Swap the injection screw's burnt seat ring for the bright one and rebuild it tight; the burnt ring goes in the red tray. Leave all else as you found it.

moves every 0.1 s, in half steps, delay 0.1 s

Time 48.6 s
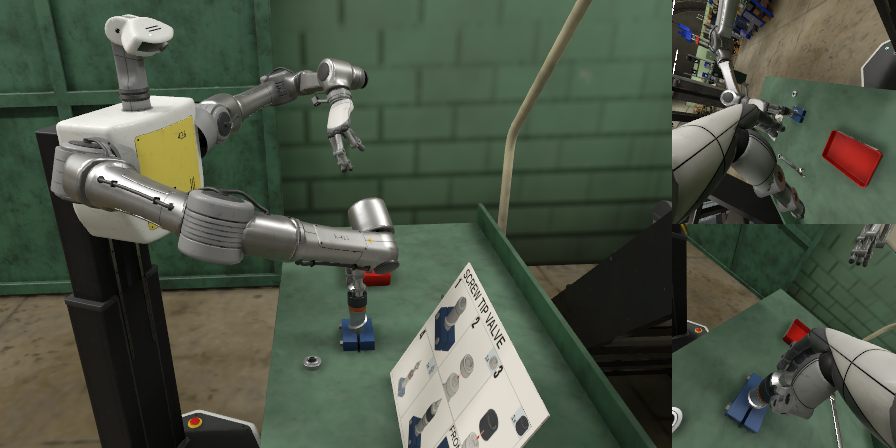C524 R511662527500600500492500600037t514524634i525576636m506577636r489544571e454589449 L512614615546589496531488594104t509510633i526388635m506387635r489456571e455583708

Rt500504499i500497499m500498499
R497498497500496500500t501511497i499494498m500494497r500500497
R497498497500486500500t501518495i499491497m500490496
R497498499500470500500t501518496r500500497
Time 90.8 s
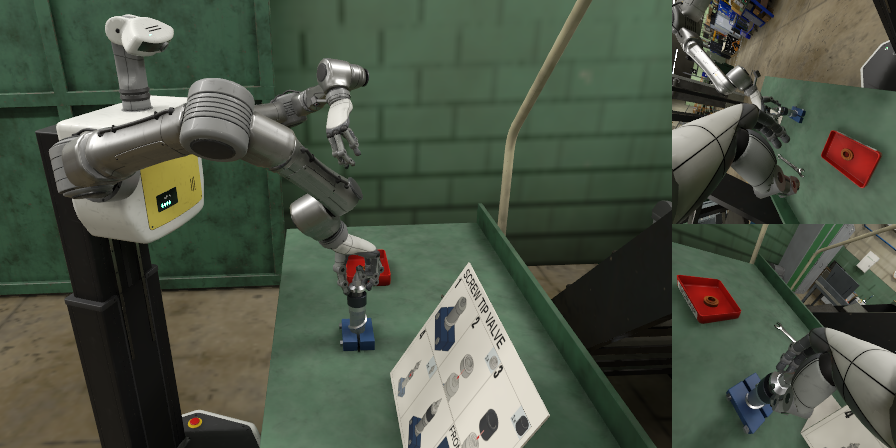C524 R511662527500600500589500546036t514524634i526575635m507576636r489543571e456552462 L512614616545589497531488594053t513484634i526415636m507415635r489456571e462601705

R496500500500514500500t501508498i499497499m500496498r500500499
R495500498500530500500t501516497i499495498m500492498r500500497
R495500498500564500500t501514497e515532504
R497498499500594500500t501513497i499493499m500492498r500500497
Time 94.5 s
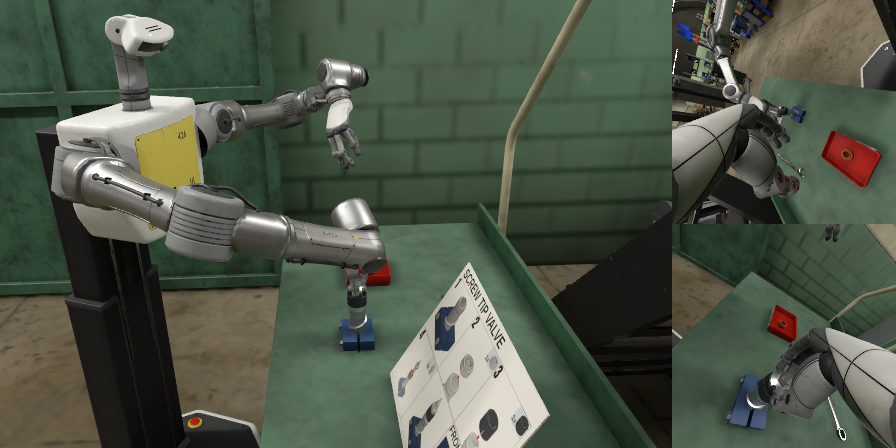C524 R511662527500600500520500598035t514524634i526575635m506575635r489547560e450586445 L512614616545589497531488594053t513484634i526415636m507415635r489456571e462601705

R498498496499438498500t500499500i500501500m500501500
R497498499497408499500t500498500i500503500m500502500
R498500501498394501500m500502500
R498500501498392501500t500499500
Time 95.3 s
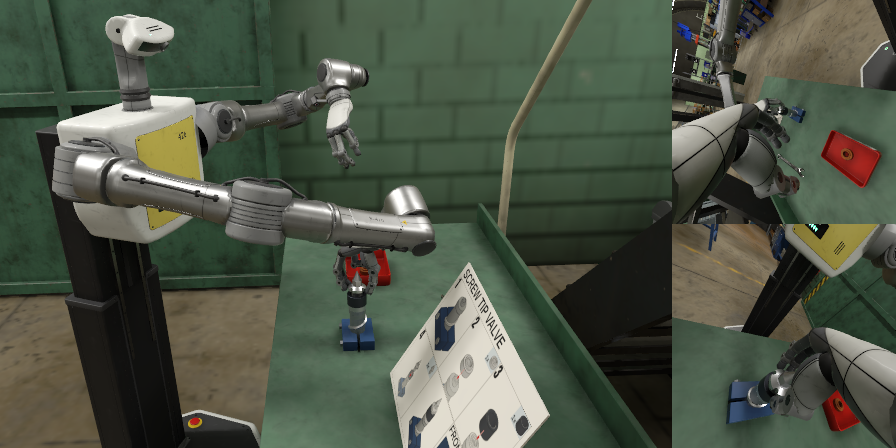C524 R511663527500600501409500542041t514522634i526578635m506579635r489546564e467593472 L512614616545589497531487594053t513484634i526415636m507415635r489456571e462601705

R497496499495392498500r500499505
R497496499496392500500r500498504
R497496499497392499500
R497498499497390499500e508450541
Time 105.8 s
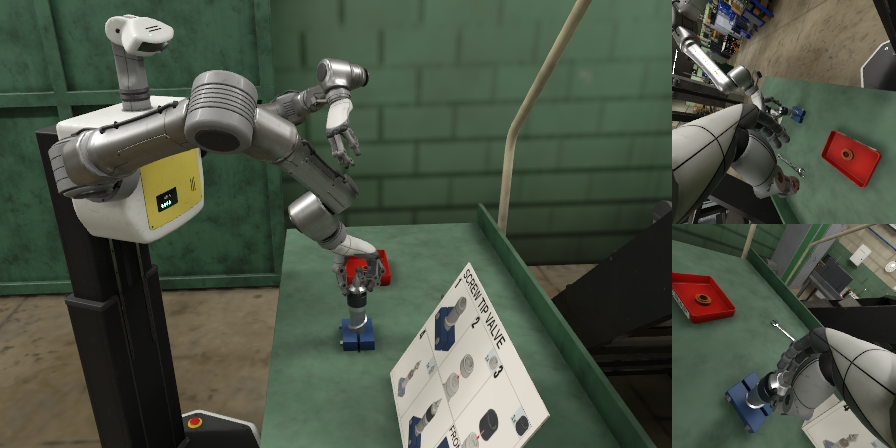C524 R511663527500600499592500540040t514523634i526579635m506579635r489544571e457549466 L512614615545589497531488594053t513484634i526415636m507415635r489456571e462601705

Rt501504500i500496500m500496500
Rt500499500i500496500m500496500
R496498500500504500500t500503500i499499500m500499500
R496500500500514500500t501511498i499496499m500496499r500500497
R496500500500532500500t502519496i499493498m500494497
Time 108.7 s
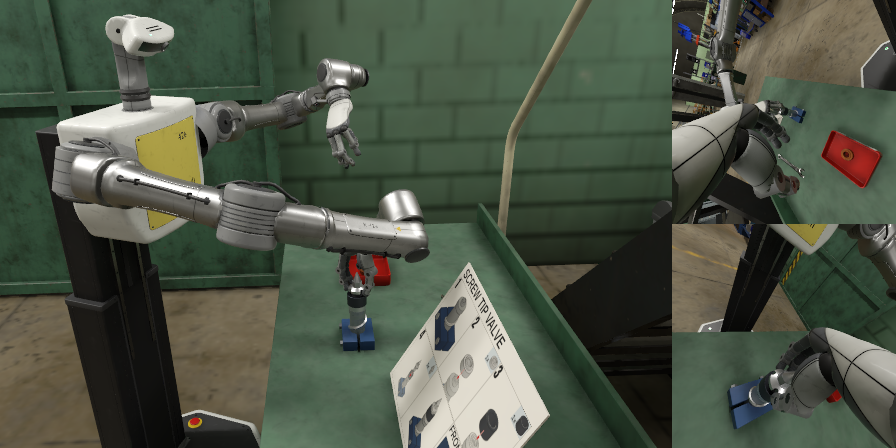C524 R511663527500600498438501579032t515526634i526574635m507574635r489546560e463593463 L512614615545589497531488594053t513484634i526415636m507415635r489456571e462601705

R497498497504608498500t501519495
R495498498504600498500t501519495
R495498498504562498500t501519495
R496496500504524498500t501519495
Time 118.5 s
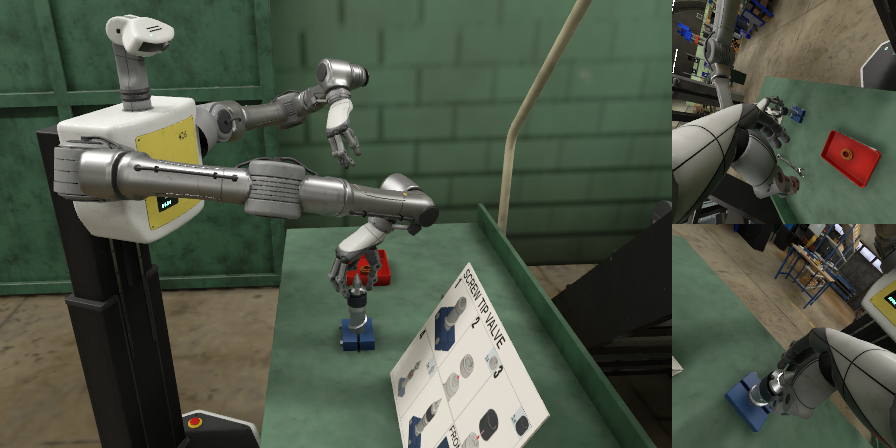C524 R511664527500600502409500460041t514522634i526579635m507579635r489543571e472588489 L512614616545589497531488594053t513484634i526415636m507415635r489456571e462601705

R497496497497394499500e503444521
R497498497497396499500
R497498499499396498500
R497496499499396498500
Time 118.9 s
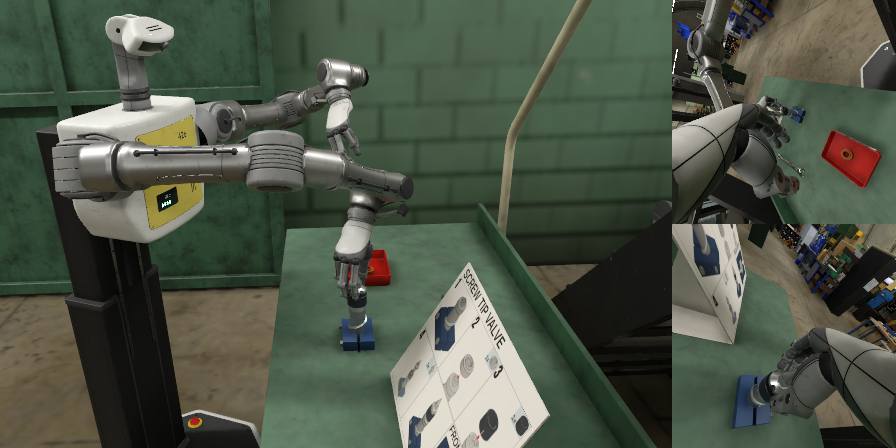C524 R511664527500600500464500407040t514523634i526579635m507579635r489543571e473576492 L512614616545589497531488594053t513484634i526415636m507415635r489456571e462601705

R498496496499396498500
R497496499500396500500
R497496499500396500500
R497498499500398500500
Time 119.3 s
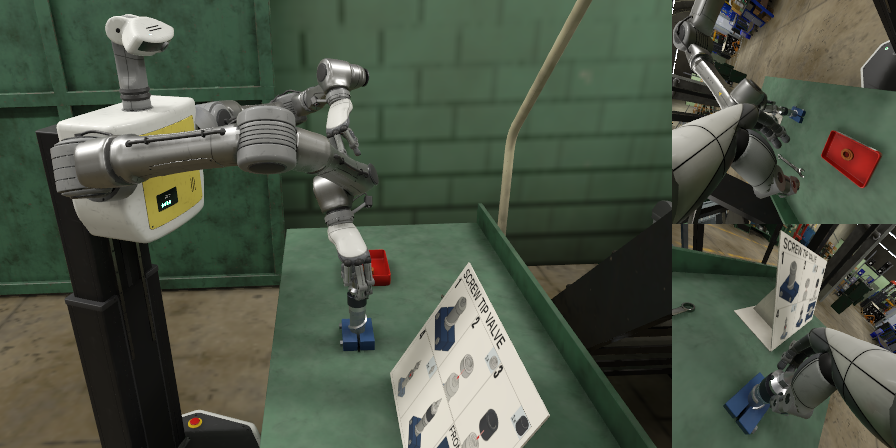C524 R511664527500600500542500409040t514523634i526579635m507579635r489543571e470565486 L512614616545589497531488594053t513484634i526415636m507415635r489456571e462601705

R497498497500398500500
R495498498502396499500e465470434
R497496497504396498500
R497496499504398498500
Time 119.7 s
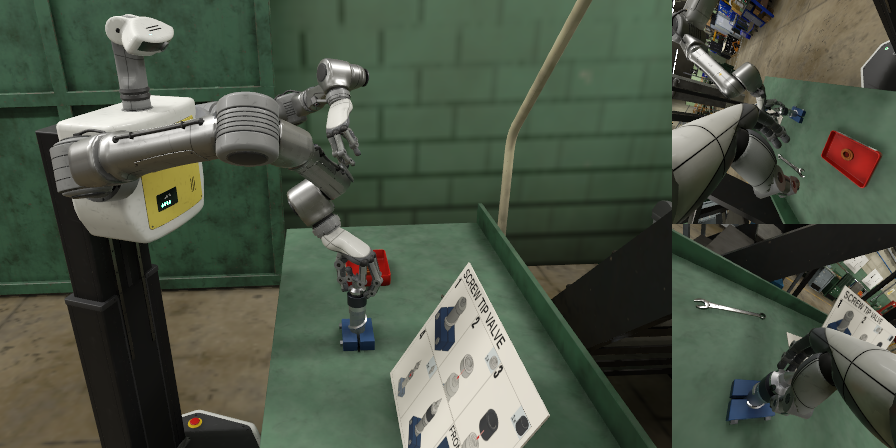C524 R511664527499600499597500475040t514523634i526579635m507579635r489543571e462556470 L512614616545589497531488594053t513484634i526415636m507415635r489456571e462601705

R497498497502404499500
R498496496502440499500
R501496497504480500500
hold
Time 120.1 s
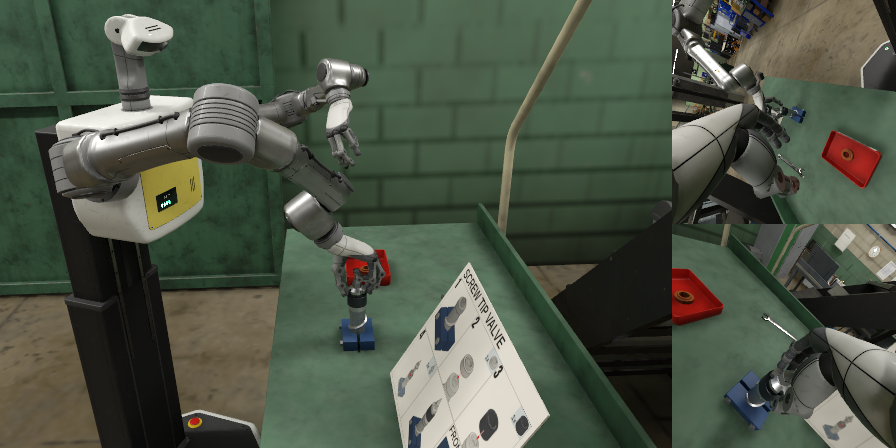C524 R511663527500600499596500529040t514523634i526579635m507579635r489543571e457553464 L512614615545589497531488594053t513484634i526415636m507415635r489456571e462601705

hold
Rt500502500i500499500m500498500
Rt501506500i500496500m500495500
R497498499500502500500m500495500
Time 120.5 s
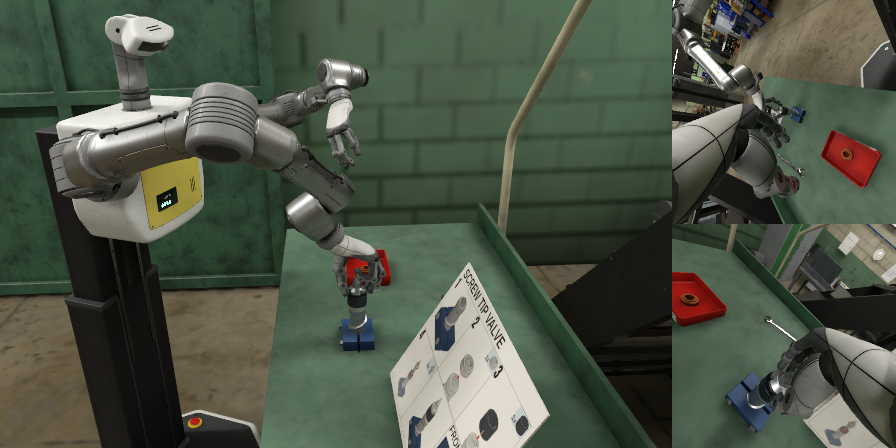C524 R511663527500600500595500530040t514523634i526579635m507578635r489543571e457553463 L512614616545589497531488594053t513484634i526415636m507415635r489456571e462601705

Rt500501500i500496500m500495500
Rt500504499i500499500m500498499
R496500500500502500500t501512497i499497499m500496498r500500498
R496498500500514500500t502520495i499494499m500493497r500500497
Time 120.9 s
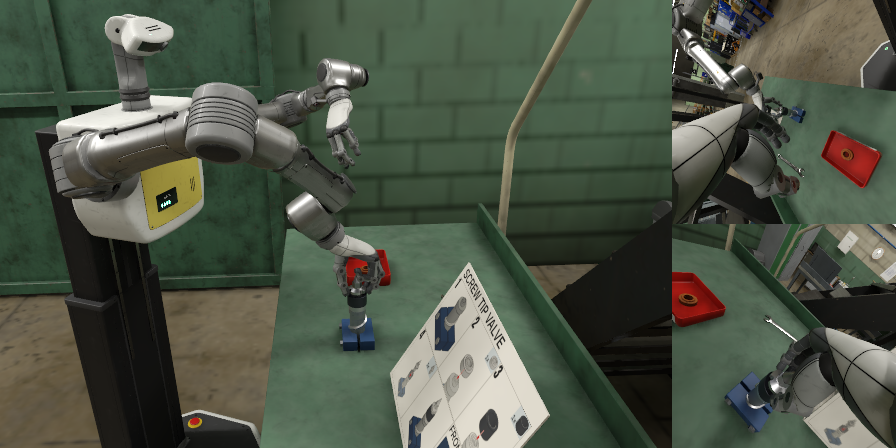C524 R511663527500600500596500529035t514524635i526576635m507575636r489543571e457553463 L512614616545589497531488594053t513484634i526415636m507415635r489456571e462601705

R497498499500532500500t502521494i499493498m500491497r500500497
R497498499500562500500t502520495i499492498r500500497e521520526
R498498501500588500500t501519495r500500497
R498498501499602498500t501519495r500500497
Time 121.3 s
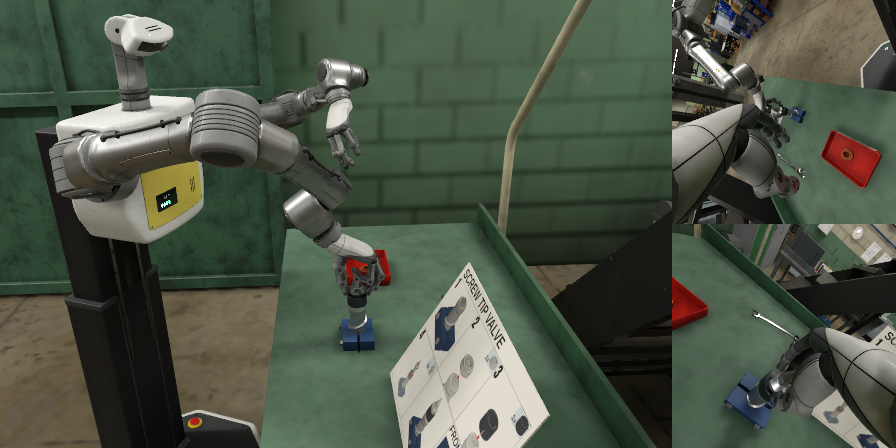C524 R511663527499600500600501504032t515527634i526576635m507575635r489543568e459556465 L512614615545589497531488594053t513484634i526415636m507415635r489456571e462601705

R500498500497604499500t501519495r500501497e542524577
R500498500498604501500t501519495r500501497
R499498498498606501500t501519495r500501497
R499498498498604501500t501520495
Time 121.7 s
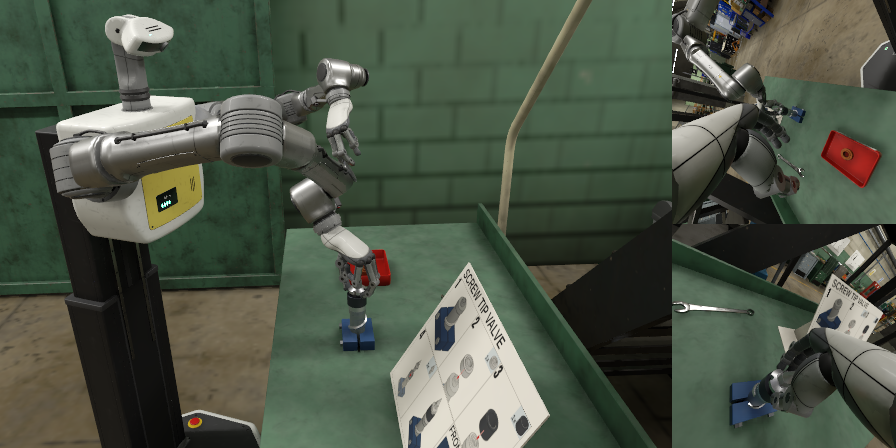C524 R511664527500600501575501434032t515526634i525575635m507575635r489544564e467561479 L512614616545589497531488594053t513484634i526415636m507415635r489456571e462601705

R499498498497604499500t501520495r500501498
R499498498499604498500t501520495
R499498498500604500500t501520495r500502499
R498498496500604500500t501520495
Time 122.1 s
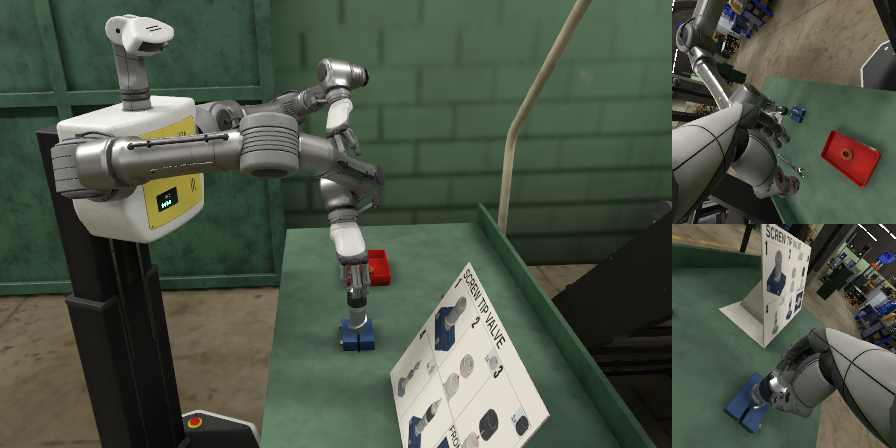C524 R511663527500600500507500400032t515526634i525575635m507575635r489545561e471571489 L512614616545589497531488594053t513484634i526415636m507415635r489456571e462601705

R497498497500604500500t501520495e509544524
R497498497500604500500t501520495e507538519
R497498497500606500500t501520495
R497498497500606500500t501520495
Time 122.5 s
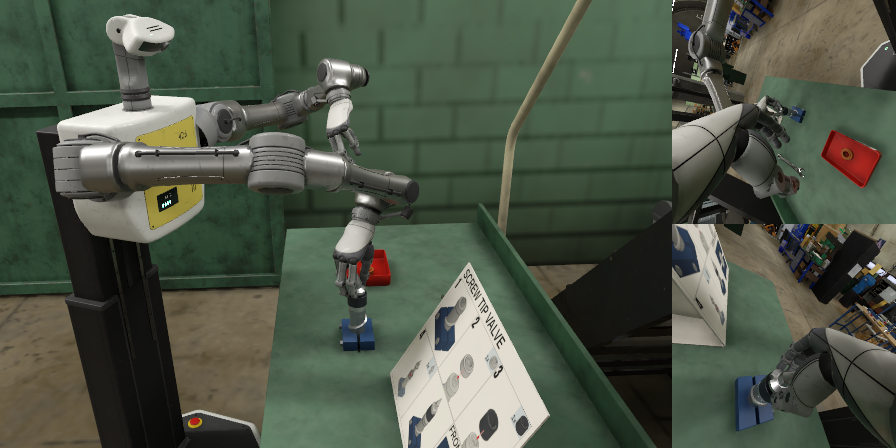C524 R511664527500600500435500424032t515526634i525575635m507575635r489547560e473580493 L512614616545589497531488594053t513484634i526415636m507415635r489456571e462601705

R497498497502604499500t501520495
R497498497502604499500t501520495
R497498497502604499500t501520495
R497498497502604499500t501520495
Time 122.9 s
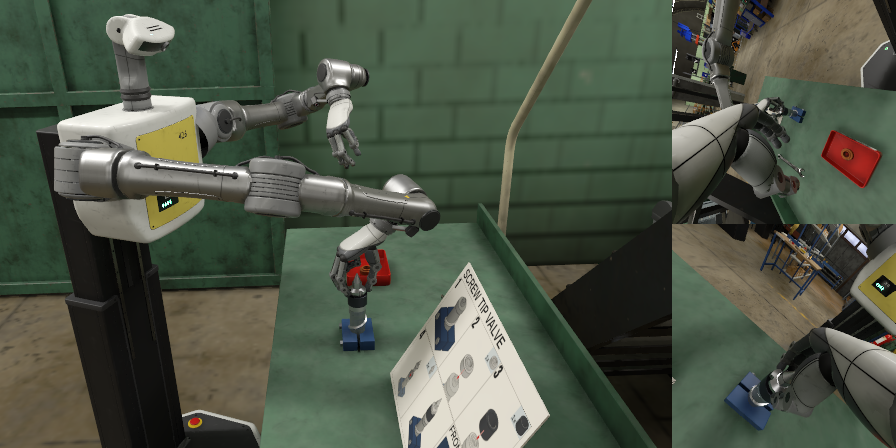C524 R511664527500600499400500502032t515526634i525575635m507575635r489547560e471591483 L512614615545589497531488594053t513484634i526415636m507415635r489456571e462601705

R497498497502606499500t501520495
R497498497502606499500t501520495
R497496497503598501500t501520495
R497496497504562500500t501520495
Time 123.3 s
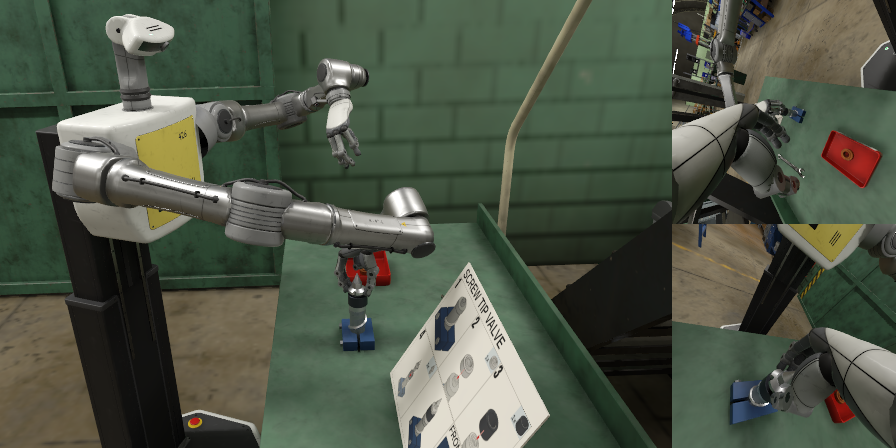C524 R511664527500600498423501564032t515526634i525575635m507575635r489547560e465594469 L512614615545589497531488594053t513484634i526415636m507415635r489456571e462601705

R495496498504524498500t501520495
Rt501519495i499493499
Rt501520495
Rt502524493i499491498m499489496
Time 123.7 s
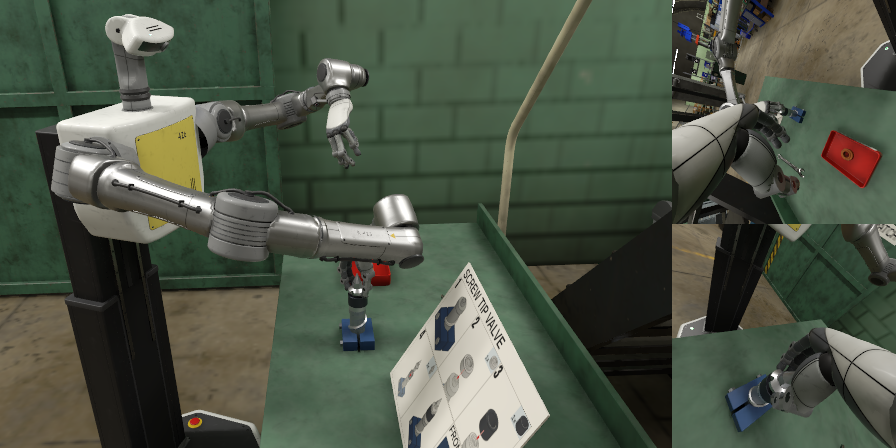C524 R511664527500600500443500582032t515526634i526575635m507575635r489547560e461595461 L512614616545589497531488594053t513484634i526415636m507415635r489456571e462601705

Rt503536487i498485496m499483494
R496496500500504500500t504540484i498483495m499481492
R496496500500516500500t504541483i498482494m499480492
R497496497500528500500t504542483
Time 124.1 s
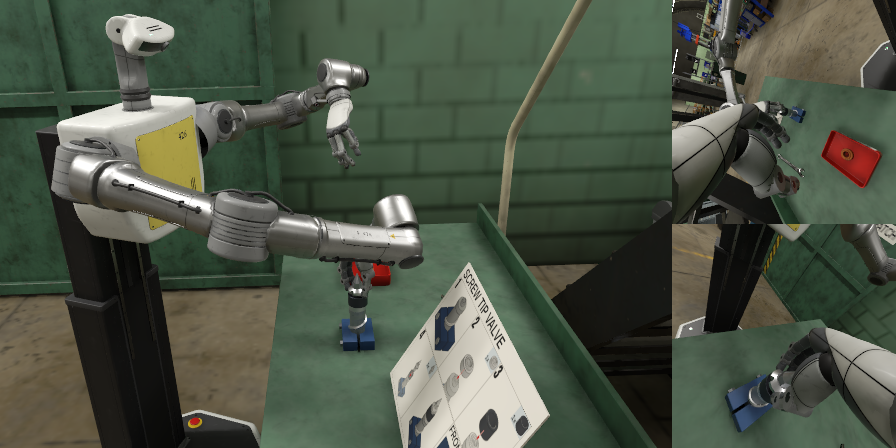C524 R511664527500600500445500584031t515527634i526574635m507574635r489547560e461595461 L512614615545589497531488594053t513484634i526415636m507415635r489456571e462601705

R495496498502544499500t504541483i497482495
R495498498502558499500t504541483
R495498498500564500500t504541483
R495498498500562500500t504541483i496482494
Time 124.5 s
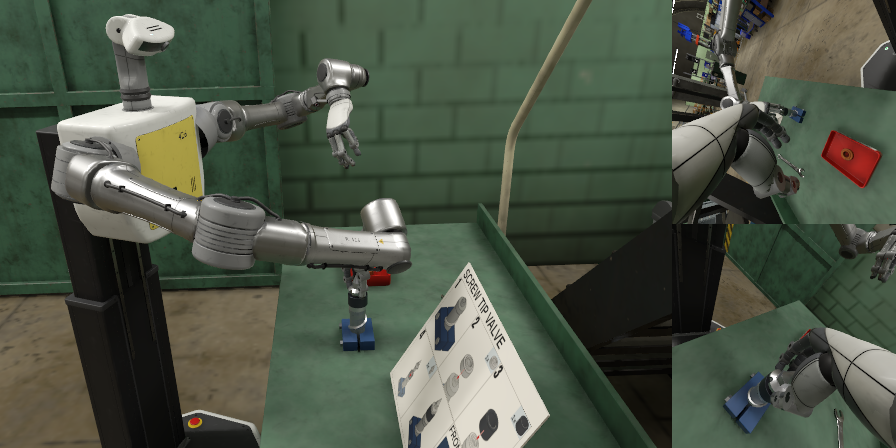C524 R512664527500600500476500597030t515527634i528574635m506573635r489547560e457594454 L512614615545589497531488594053t513484634i526415636m507415635r489456571e462601705

R496498500502540499500t504542483
R497498499502518499500t504542483
Rt504542483
Rt504542483
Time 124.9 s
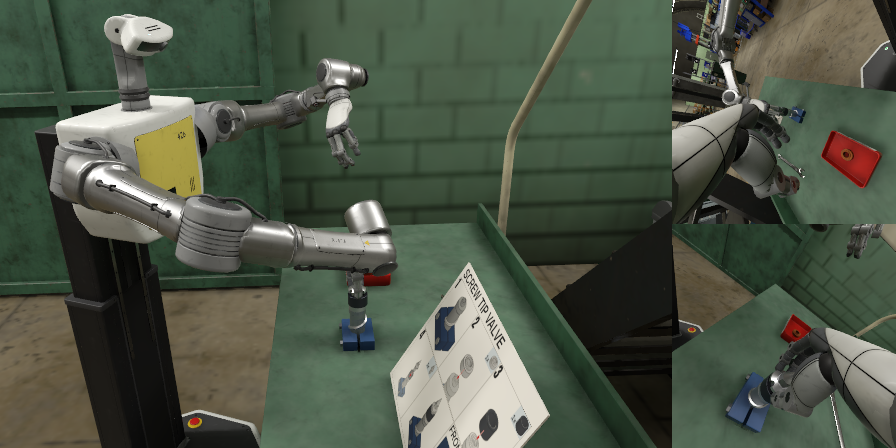C524 R511664527499600500499500600030t515527634i527573635m506574635r489547560e453592448 L512614616545589497531488594053t513484634i526415636m507415635r489456571e462601705

Rt504542483
R497498499499512498500t505542483
R497498499499524498500t505541483
R497498499500538500500t505541483
